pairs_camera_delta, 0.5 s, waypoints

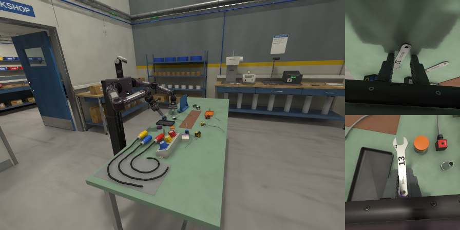R -108 -5 1458, 60 77 23, -9 35 -93, 13. L 3 -12 1858, -4 97 -25, 99 1 -14, 28. Base. Camera 652, -4 -94 -35

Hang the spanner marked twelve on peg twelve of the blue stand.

R: position x=+0 y=+0 z=+0 grip=-13 | L: position x=+0 y=+1 z=+1 rotation rx=+0.1 ry=+0.0 rz=+0.0 grip=-28 | base forward=+0 left=+0 turn_left=+0.0
